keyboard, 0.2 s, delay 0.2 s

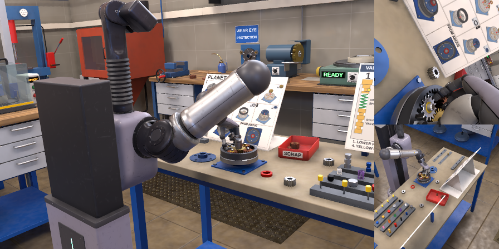R 130 404 1255, 14 98 -14, 68 1 73, 25, tips 13 13 104, 12 65 106, 5 36 62, -8 34 55. Base. Camera 1268, -2 24 97, 100 6 0

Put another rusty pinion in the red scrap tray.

> d3 r22 s2 i3 j3
